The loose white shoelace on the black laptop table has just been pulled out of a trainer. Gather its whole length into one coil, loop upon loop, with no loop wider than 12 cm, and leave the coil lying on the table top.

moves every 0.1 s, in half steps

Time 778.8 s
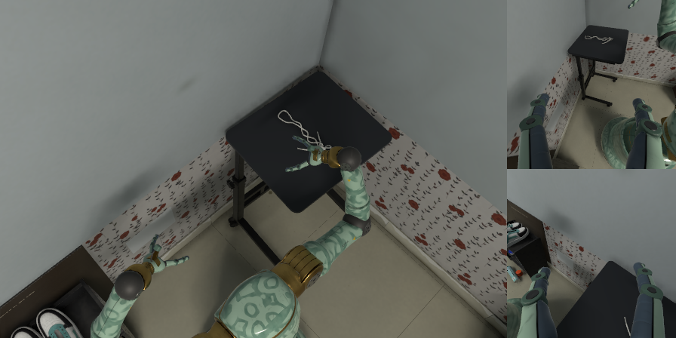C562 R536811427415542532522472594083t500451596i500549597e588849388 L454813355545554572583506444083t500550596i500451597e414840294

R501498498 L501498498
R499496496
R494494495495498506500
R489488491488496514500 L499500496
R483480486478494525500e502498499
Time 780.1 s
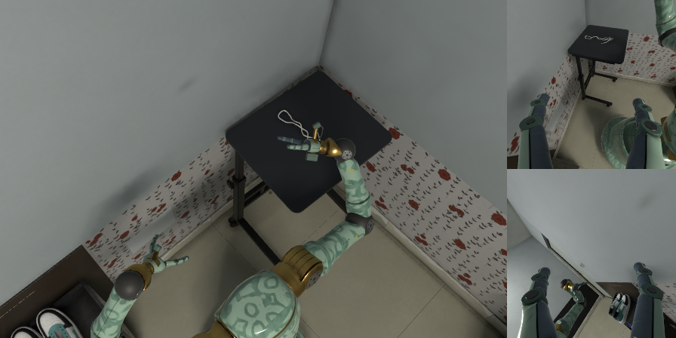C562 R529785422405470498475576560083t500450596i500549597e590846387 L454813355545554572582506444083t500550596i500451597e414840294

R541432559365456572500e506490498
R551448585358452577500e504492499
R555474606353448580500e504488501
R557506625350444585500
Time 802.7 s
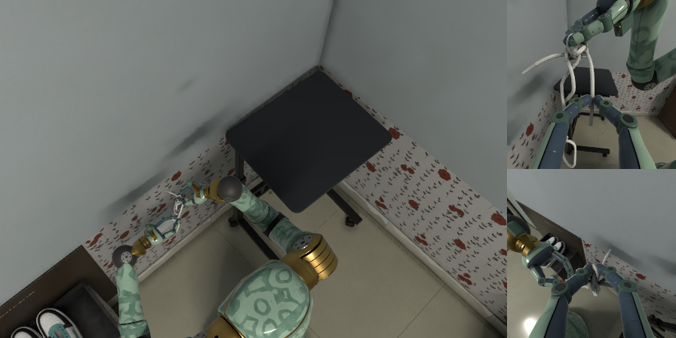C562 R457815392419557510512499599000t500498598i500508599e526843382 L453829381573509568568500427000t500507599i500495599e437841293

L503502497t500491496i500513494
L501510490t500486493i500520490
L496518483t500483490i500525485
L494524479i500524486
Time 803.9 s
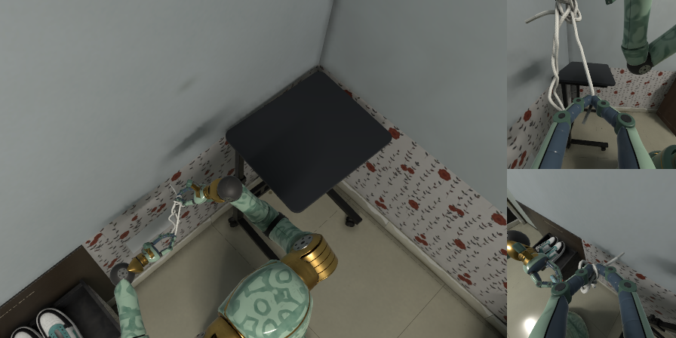C562 R457815392419557510512499599000t500498598i500508599e526843382 L450841373573509568568500427000t500504597i500497599e440844284

hold
hold
R504486501499498504500t500513493i500482491
R507474504501498508500t500511494i500484492
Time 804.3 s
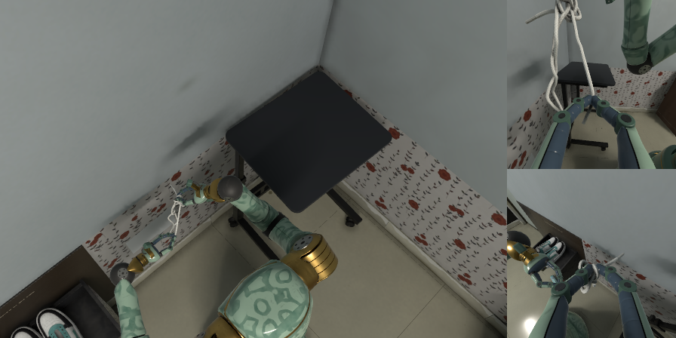C562 R457814392418557509511500599000t500498598i500508599e526842382 L450841373573509568568500427000t500504597i500497599e440844284

R509466505502498510500t500510495i500485494
R509462505502496510500i500486494
R509460505501496511500t500509496i500487495
R509460505501496511500
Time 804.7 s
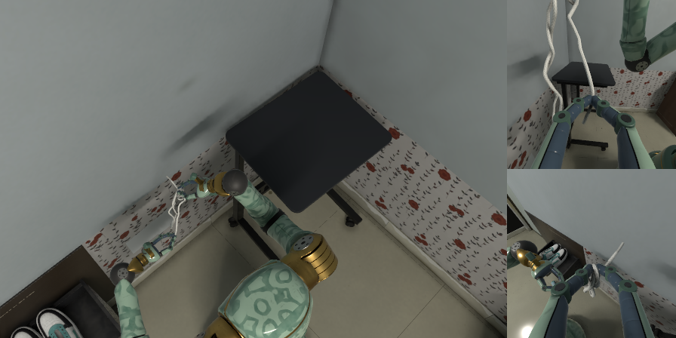C562 R459806394414550508509500600000t500498598i500508599e525840385 L450841373573509568568500427000t500504597i500497599e440844284

R509460505499496510500i500488495
R509462505499496510500
R510462504501498511500t500508496
R510460504501498511500e485488505
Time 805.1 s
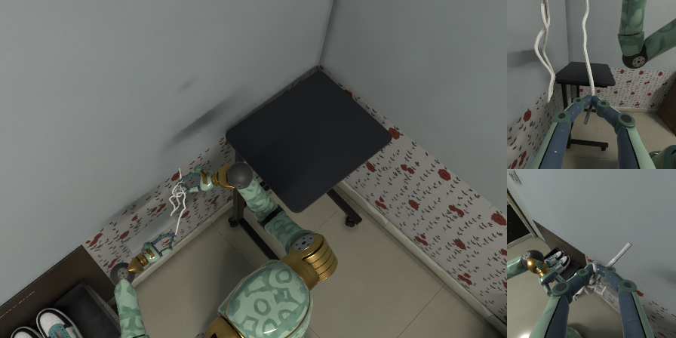C562 R460798395410543506507500600000t500499598i500507598e523837387 L450841373573509568568500427000t500504597i500497599e440844284

R509460505501496511500i500490496
R506462505502496510500t500506497
R507466504501496508500
R509470502501498508500
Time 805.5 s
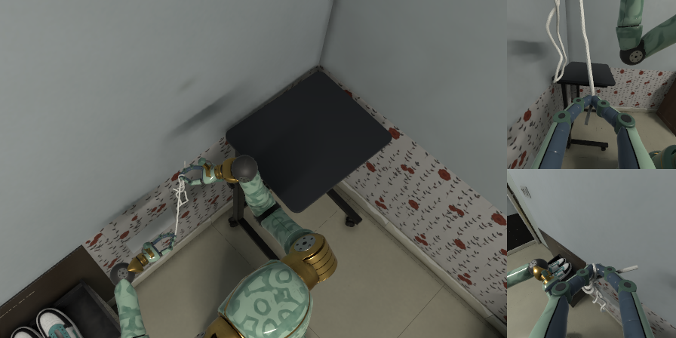C562 R461790396407536504504500600000t500499597i500507598e520834389 L450841373573509568568500427000t500504597i500497599e440844284

R506482500
R503492500
hold
hold
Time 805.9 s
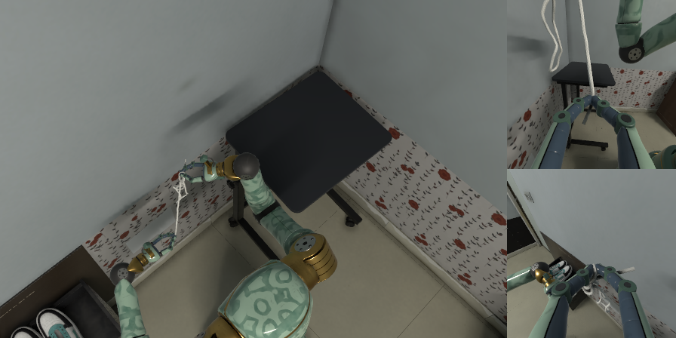C562 R462787396406534503504500600000t500499597i500507598e520833389 L450841373573509568568500427000t500504597i500497599e440844284

hold
hold
hold
hold
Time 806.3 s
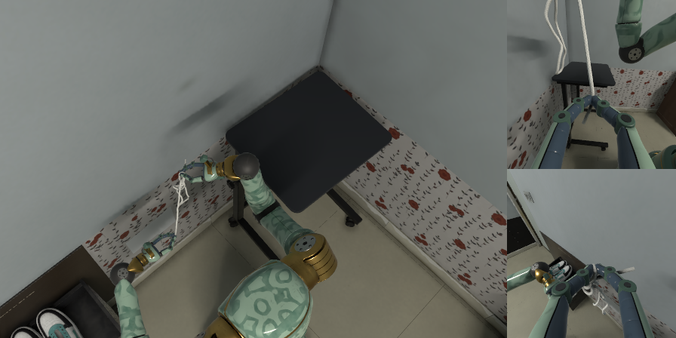C562 R462787396406534503504500600000t500499597i500507598e520833389 L450841373573509568568500427000t500504597i500497599e440844284

R502486491493494505500 L505508497
R500470484485490508500 L508520497
R502462480479488511500 L510526498
R501458477478486513500 L513528498501500498500
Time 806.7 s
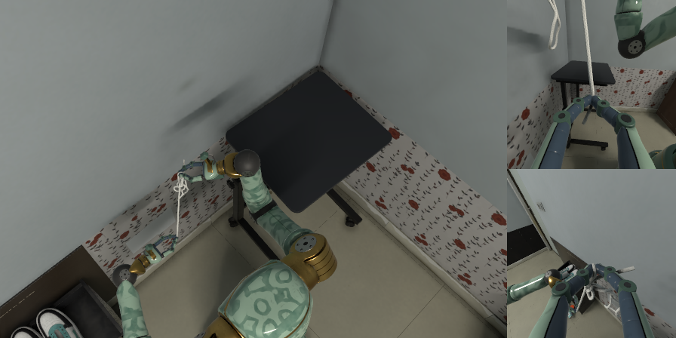C562 R462782394405529495497510599000t500499597i500507598e516831389 L451845373573509568568500427000t500504597i500497599e441845284

R501458477478484513500 L514530499
R500458476478484513500 L513530498
R500456476478486513500 L513530498
R500456476478486513500 L513530498
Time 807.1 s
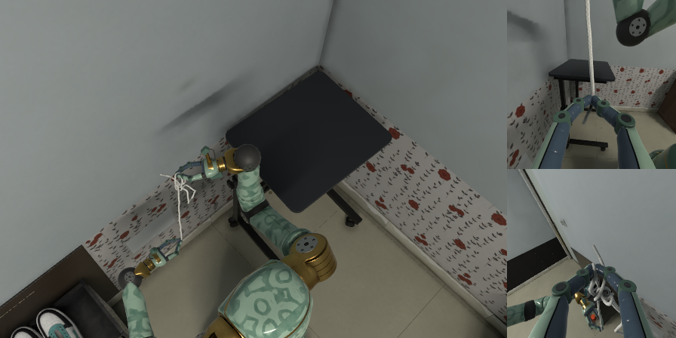C562 R461773389404518480484525596000t500499597i500507598e510827388 L454852373573508568568500427000t500504597i500497599e445847284

R501458477478486513500 L513530498501500498500
R501458477478486513500 L513528498
R501458477478486513500 L511528499
R500458479475484510500 L511530499
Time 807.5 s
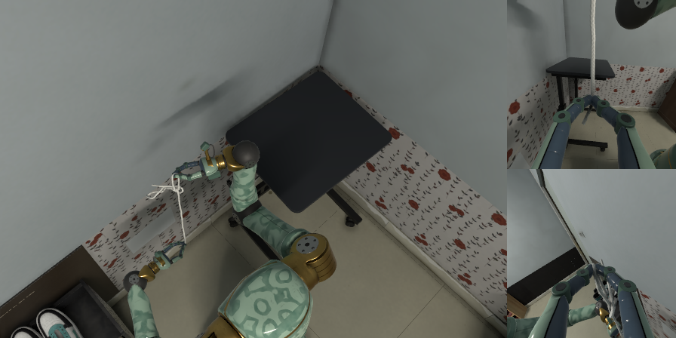C562 R461764384406504467471539588000t500499597i500507598e504824386 L456858372573507568568500427000t500504597i500497599e448849284

R500460479473484503500 L513528498503500500500
R500464479471484496500 L511524496
R502464480471484493500 L510522498
R502464480470484492500 L511524499
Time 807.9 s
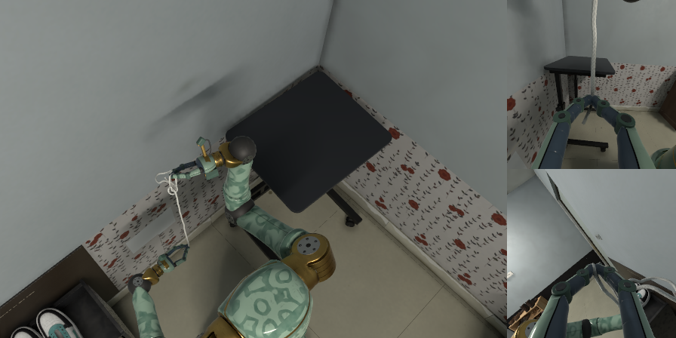C562 R461756379410497456462556573000t500499597i500507598e499818385 L458864372573506568568500427000t500504597i500497599e450851285

R500464482468484493500 L511524499
R500466482468484493500e492480501 L510524498501500499500
R502464480471484493500e493482502 L510524498
R502466480471484493500 L511524499
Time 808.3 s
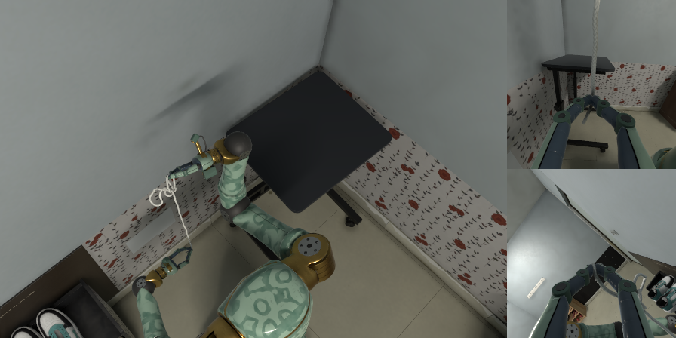C562 R460748375416490447458574553000t500499597i500507598e496813384 L460870372573505568568500427000t500504597i500497599e453852286

R500464479470484492500 L510524498
R499464480470484492500 L510524498
R500464482470484495500e491486495 L510524498
R502466480470484495500e499488504 L511524499501498499500
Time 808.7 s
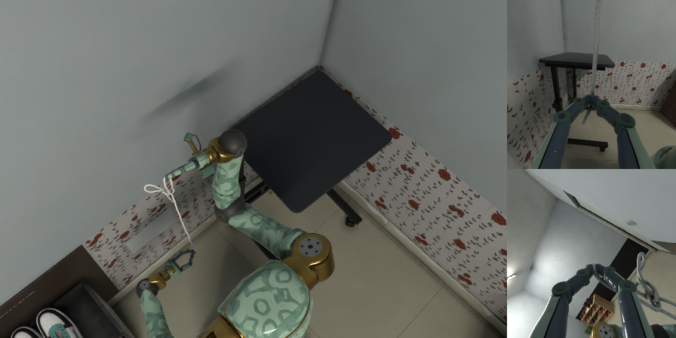C562 R460740371422482440457585529000t500499597i500507598e493809382 L462876372573505568568500427000t500504597i500497599e455853288

R503468481471484493500 L511522499
R500472484476486494500 L510518498
R501482490487492497500 L505510497
R504494495496498499500
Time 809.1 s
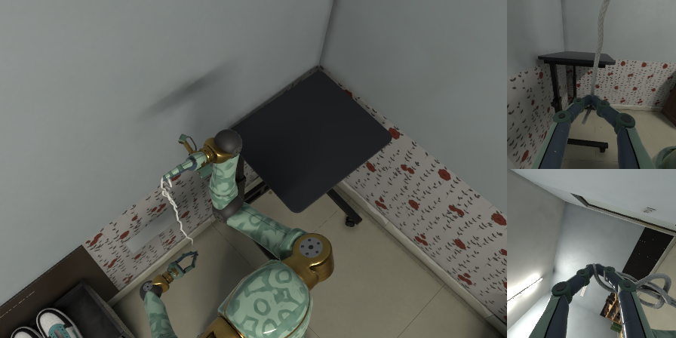C562 R459735368427474436459591510000t500499597i500507598e491807381 L464880372573504569569500427000t500504597i500497599e457854289

hold
hold
R501498499
hold
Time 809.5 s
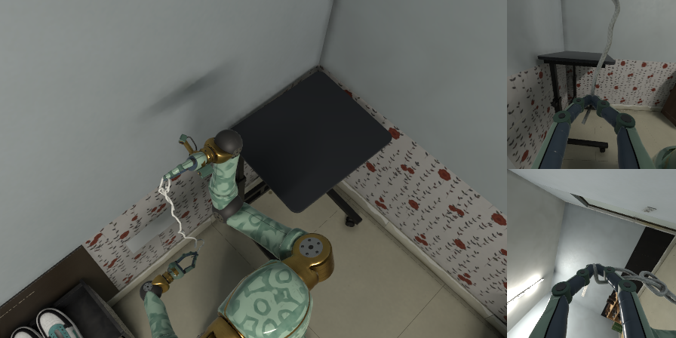C562 R460735368427474437459591510000t500499597i500507598e491807381 L464880372573504569569500427000t500504597i500497599e457854289

hold
hold
hold
hold
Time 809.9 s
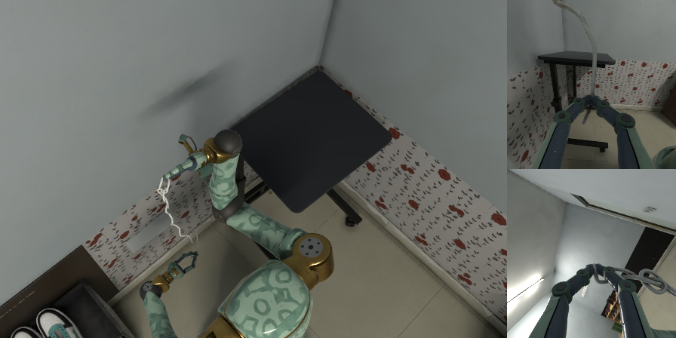C562 R460735368427474437459591510000t500499597i500507598e491807381 L464880372573504569569500427000t500504597i500497599e457854289

hold
hold
hold
hold
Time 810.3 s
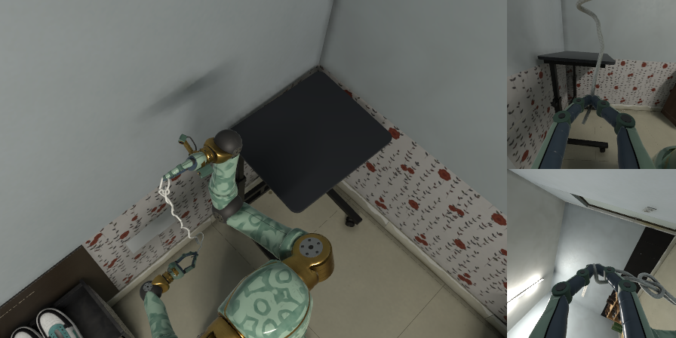C562 R460735368427474437459591510000t500499597i500507598e491807381 L464880372573504569569500427000t500504597i500497599e457854289

hold
hold
hold
hold
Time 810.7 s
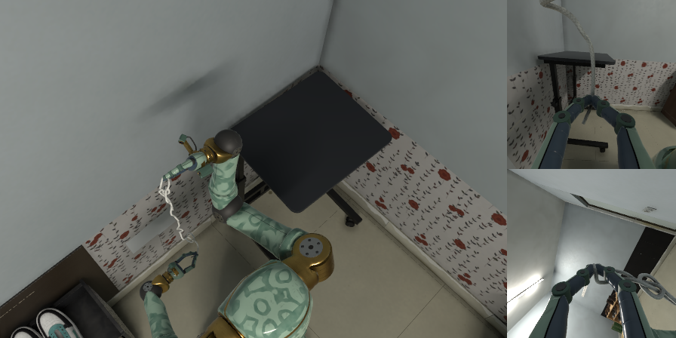C562 R460735368427474437459591510000t500499597i500507598e491807381 L464880372573504569569500427000t500504597i500497599e457854289

hold
hold
hold
hold
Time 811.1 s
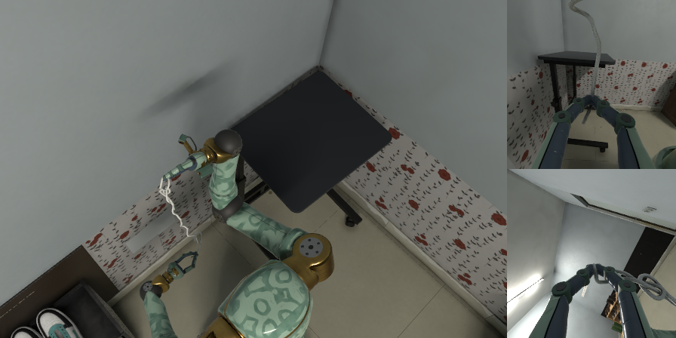C562 R460735368427474437459591510000t500499597i500507598e491807381 L464880372573504569569500427000t500504597i500497599e457854289

hold
hold
hold
hold
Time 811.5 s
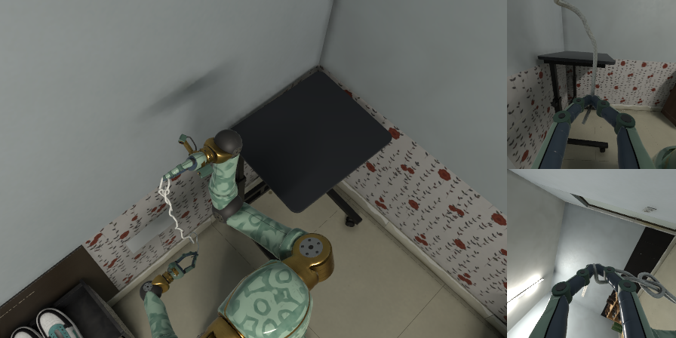C562 R460735368427474437459591510000t500499597i500507598e491807381 L464880372573504569569500427000t500504597i500497599e457854289

hold
hold
hold
hold
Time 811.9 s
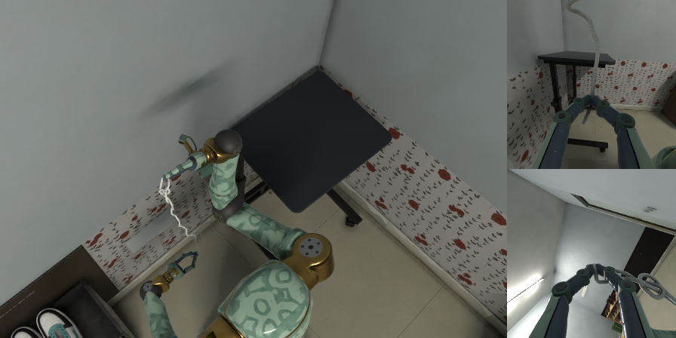C562 R460735368427474437459591510000t500499597i500507598e491807381 L464880372573504569569500427000t500504597i500497599e457854289

hold
hold
hold
hold
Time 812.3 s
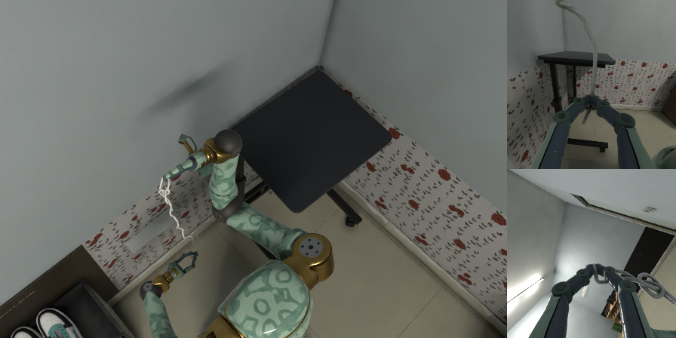C562 R460735368427474437459591510000t500499597i500507598e491807381 L464880372573504569569500427000t500504597i500497599e457854289

hold
hold
hold
hold
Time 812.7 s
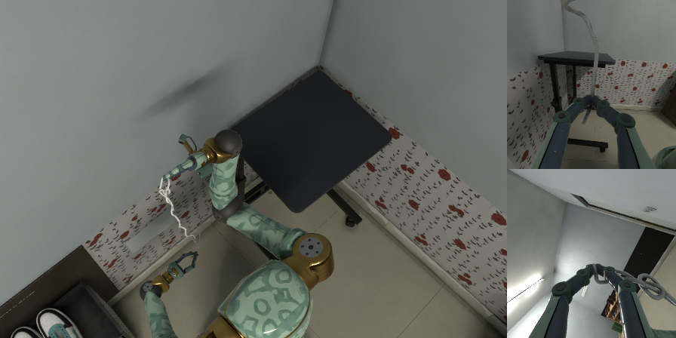C562 R460735368427474437459591510000t500499597i500507598e491807381 L464880372573504569569500427000t500504597i500497599e457854289

hold
R504488498
R504476498
R501468498
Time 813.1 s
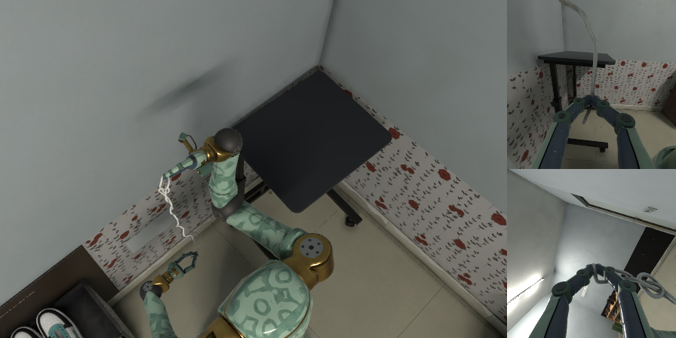C562 R460732368427474437459591510000t500499597i500507598e491805382 L464880372573504569569500427000t500504597i500497599e457854289

R501464499
R504464498
R504464498
R503466500
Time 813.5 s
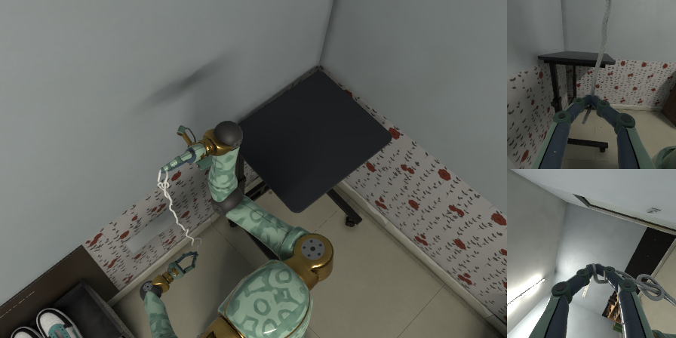C562 R460725368427474436459591510000t500499597i500507598e491797383 L464880372573504569569500427000t500504597i500497599e457854289

R503472500
R504482498
hold
hold
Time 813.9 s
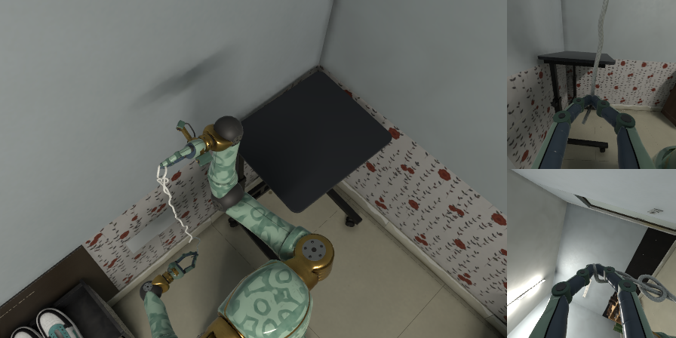C562 R460721368427474437459591510000t500499597i500507598e491794384 L464880372573504569569500427000t500504597i500497599e457854289

hold
hold
hold
hold
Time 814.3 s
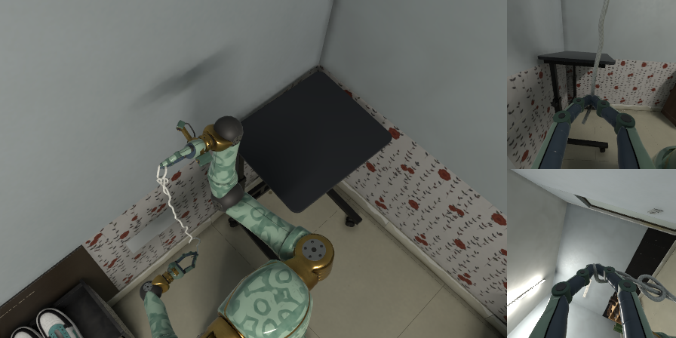C562 R460721368427474437459591510000t500499597i500507598e491794384 L464880372573504569569500427000t500504597i500497599e457854289

hold
hold
hold
hold
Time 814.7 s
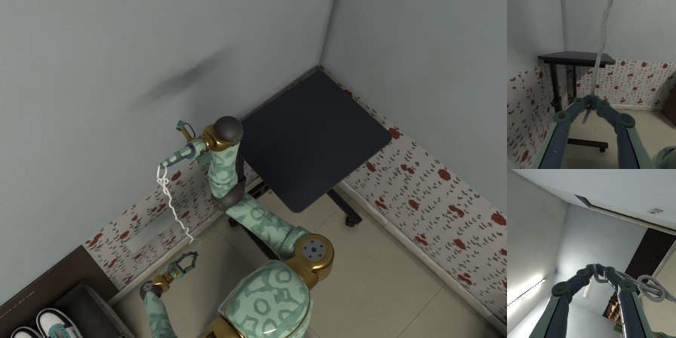C562 R460721368427474437459591510000t500499597i500507598e491794384 L464880372573504569569500427000t500504597i500497599e457854289

hold
hold
hold
hold
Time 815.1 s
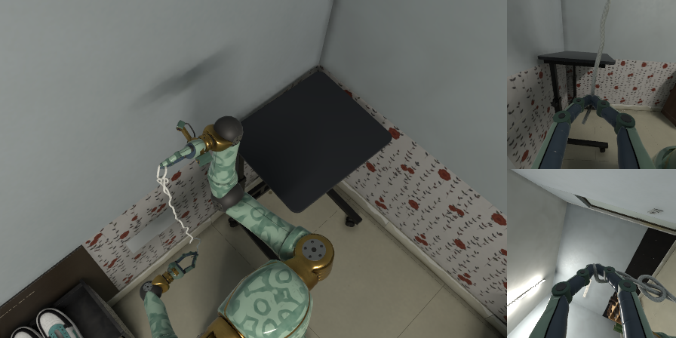C562 R460721368427474437459591510000t500499597i500507598e491794384 L464880372573504569569500427000t500504597i500497599e457854289

hold
R510510506501500501500 L491486492
R519522517506502502500 L481472483
R532534531509502505500 L470456471
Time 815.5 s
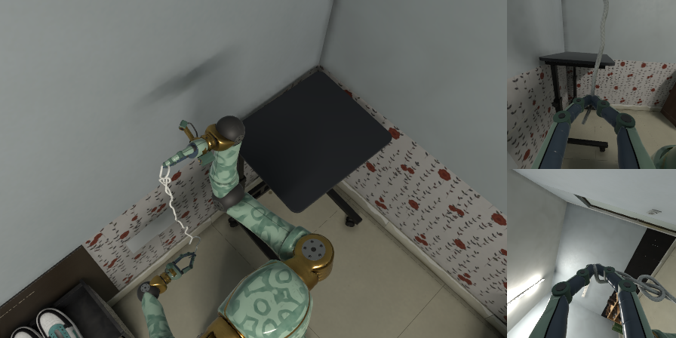C562 R461724370427475437458590512000t500499597i500507598e492796385 L461877370573504569569500427000t500504597i500497599e455854287

R542546540512502508500 L459440461501500498500e465482458
R548556545515504508500 L451428456
R551560548516504509500 L446424452
R553562552516504509500e529544515 L447422451501502498500
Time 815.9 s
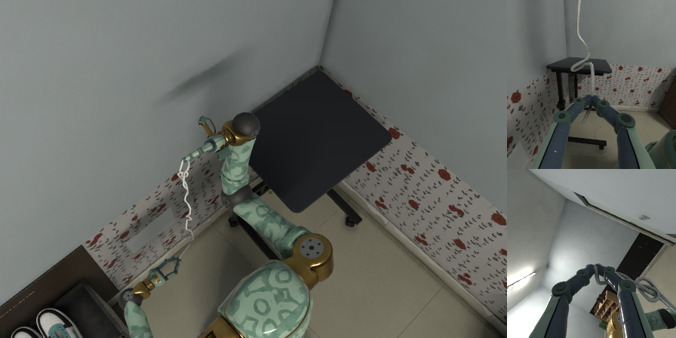C562 R471735380427477436454586522000t500499597i500507598e498805389 L451863361573503569569500427000t500504597i500497599e448849276

R553562552516504509500 L447422451
R551564548516502509500e544548520 L446420452501500499500
R548566545516504509500e555552522 L449418455
R545568543518504510500e561554516 L455414457501500499500
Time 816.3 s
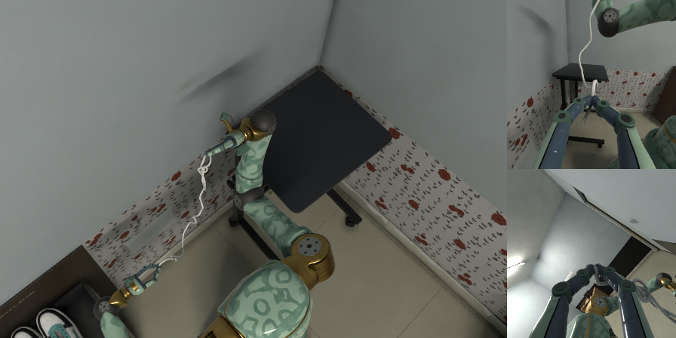C562 R481750391426480436449579533000t500499597i500507598e507816393 L439846351573502568568500427000t500504597i500497599e440842267

R542572540518504510500e563556510 L458410460
R536576535516504509500e565558504 L462406464504500498500
R530580529516502509500e568556499 L466404470
R526580525519502509500e565550493 L473400473503500497500
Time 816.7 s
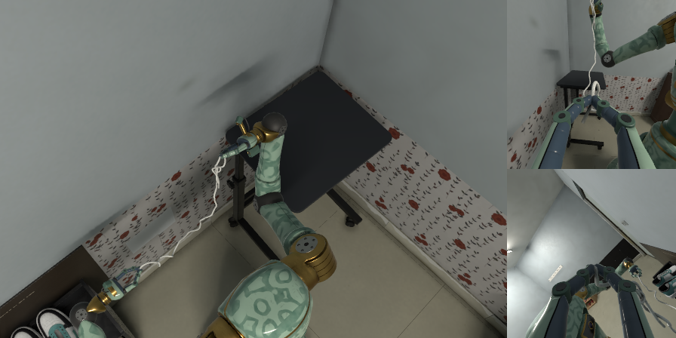C562 R489767398426483435444570544000t500499597i500507598e522828394 L430825343573500568568500427000t500504597i500497599e434833262

R523580520523502507500e563542489 L477398477504500495500
R515582513524500506500e563538486 L483396483505500494500
R511584509523500507500e567536484 L488396487505500494500e478478513
R506586505523502507500e558534479 L492396491505500494500e479484524
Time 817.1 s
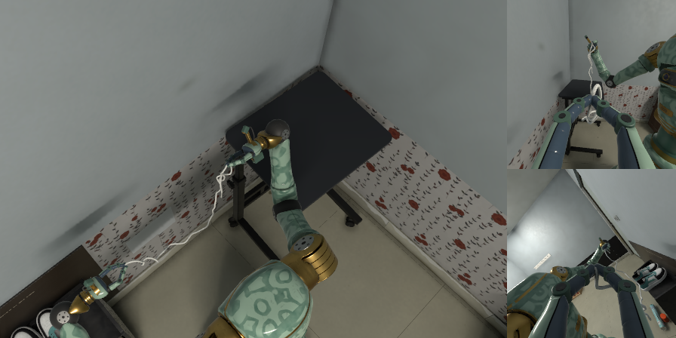C562 R492785402426490433441559556000t500499597i500507598e536837391 L425803339573495568568500427000t500504597i500498599e429826262

R504586501523502507500e548530476 L497394495505500494500e476480530
R500586497522500506500e542526473 L500392497505500494500e476480540
R497586495522500506500e545522476 L503392500505500497500e474474541
R492588491523500507500e532522472 L506394502505500497500
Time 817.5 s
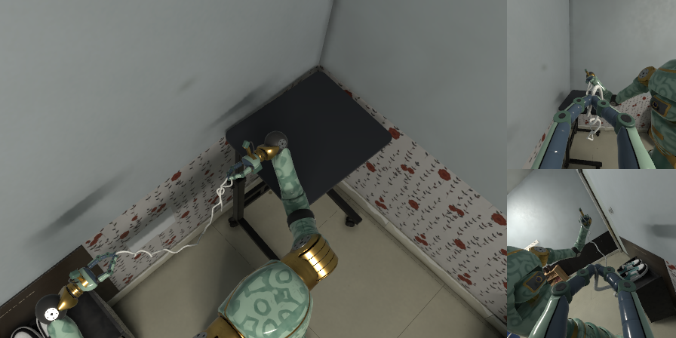C562 R492805402426498433440546565000t500500597i500507598e547843385 L425780339573490568568500427000t500504597i500498599e424821269

R491588486524502506500e518524468 L512394505505500494500
R488588484524502506500e524520470 L516396509505500494500
R486586482524500506500e521518473 L521396513505500494500
R483588480523500504500e508520470 L527398518505500494500
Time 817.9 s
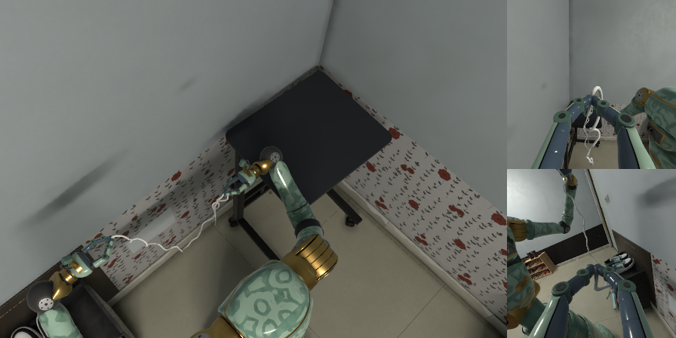C562 R489824399425506434438531573000t500500597i500506598e552848379 L428757341572485567568500427000t500504597i500498599e418811277

R478588473520500504500 L531400522505500494500
R474586469519498503500 L537404527505500494500
R471586466518498500500 L542406531505498497500
R468584464517498499500 L546410535505498497500
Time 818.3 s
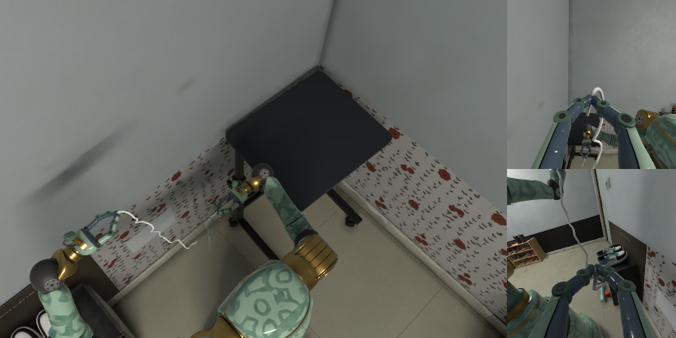C562 R483844393426515435437519575000t500500597i500506598e551852371 L435736347572479567568500427000t500504597i500498599e415798288

R465580458516498500500 L551414539505500494500
R462576456516498500500 L555418543505500494500
R462576456517498499500 L557422545504500495500
R460574454517498499500 L559424544504500496500
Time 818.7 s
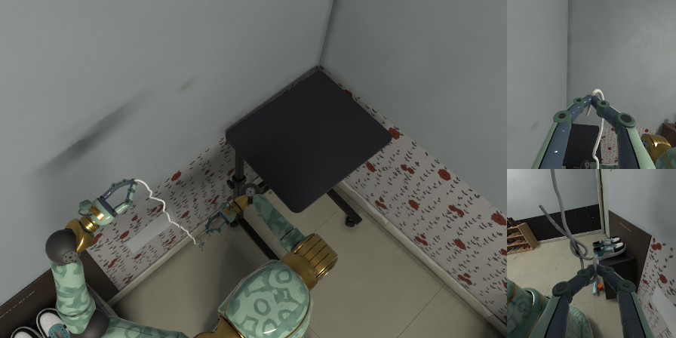C562 R475862383427523436436510576000t500500597i500506598e548856364 L446718357571475566568500427000t500504597i500498599e417785300

R462572456516498500500 L558424543505500494500
R466562462513498501500 L549434538
R472550468511498499500 L542448531503498497500
R480538477508498499500 L531458522504498498500
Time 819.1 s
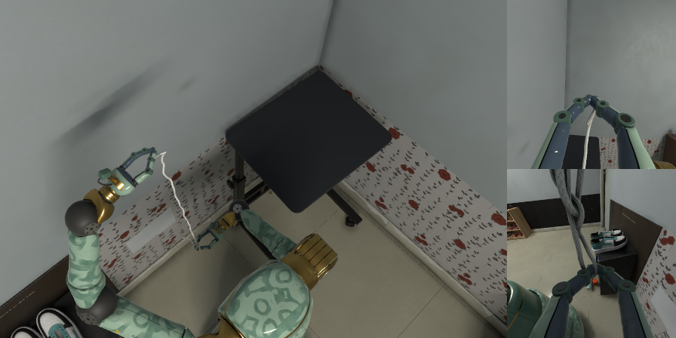C562 R467876375428529437435502576000t500500597i500506598e544857359 L457703365570471565568500427000t500502596i500497599e423772310

R486526482507500501500 L522470514503500497500
R492512491 L512486508
L506496500
R501498498 Lt500500501i500502497
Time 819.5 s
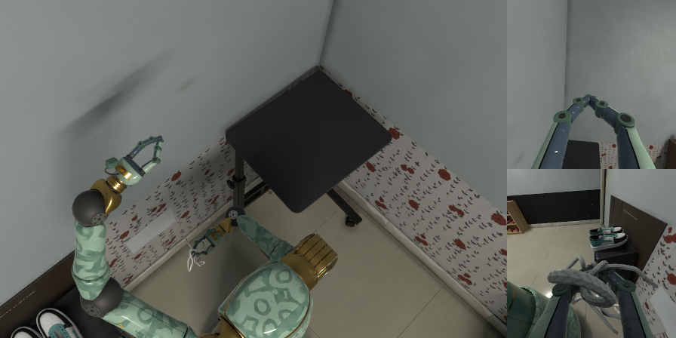C562 R465880373428531438434500576000t500500597i500506598e543857358 L459700368569469565568500427000t500501596i500497599e425769312

hold
hold
Lt500498499
Lt500497498i500506497
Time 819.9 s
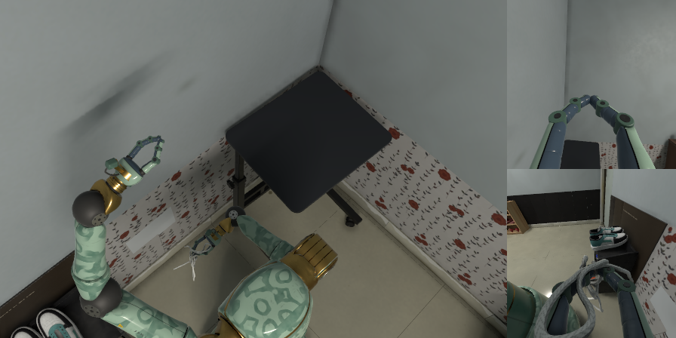C562 R465880373428531438435500576000t500500597i500506598e543857358 L459700368569469565568500427000t500503597i500495598e425769312

Li500507497
Lt500497498i500508496
Lt500496498i500510496
hold
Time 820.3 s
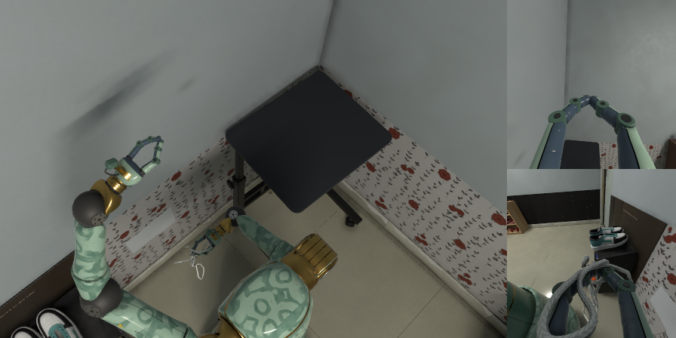C562 R465880373428531438435500576000t500500597i500506598e543857358 L459700368569469565568500427000t500502596i500495598e425769312

Lt500495498i500510496
Lt500496498i500509496
Lt500497498i500508496
hold
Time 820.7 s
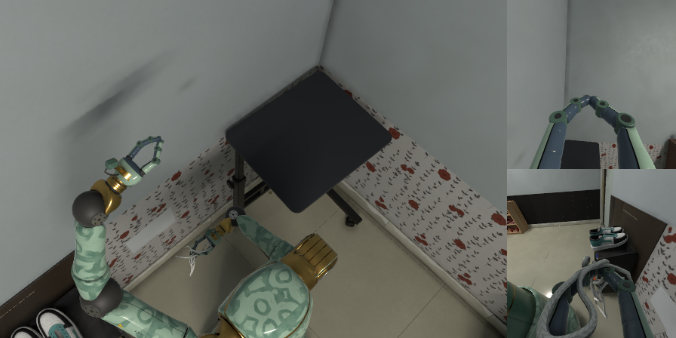C562 R465880373428531438435500576000t500500597i500506598e543857358 L459700368569469565568500427000t500502596i500495598e425769312

hold
Lt500496498i500509496
hold
hold
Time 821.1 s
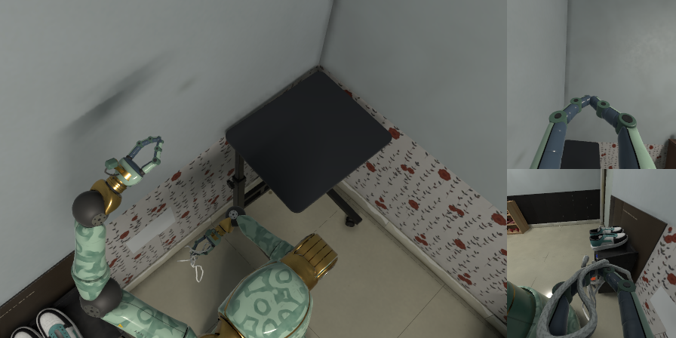C562 R465880373428531438435500576000t500500597i500506598e543857358 L459700368569469565568500427000t500503596i500496598e425769312

hold
Li500508496
hold
hold
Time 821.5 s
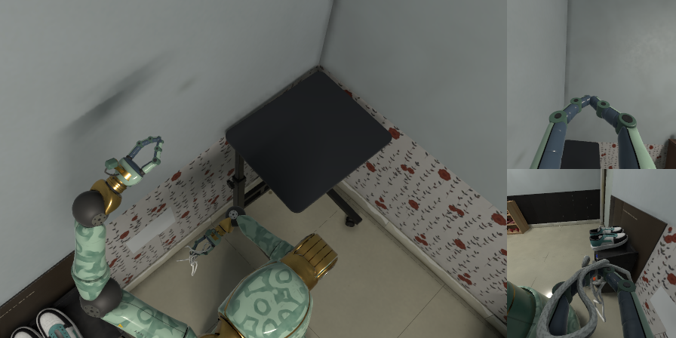C562 R465880373428531438435500576000t500500597i500506598e543857358 L459700368569469565568500427000t500503596i500496598e425769312

Lt500497498
hold
hold
Li500507496
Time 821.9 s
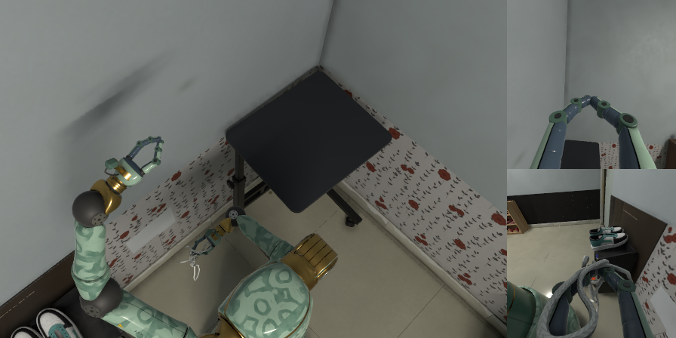C562 R465880373428531438435500576000t500500597i500506598e543857358 L459700368569469565568500427000t500503596i500496598e425769312

hold
Lt500497498
hold
hold
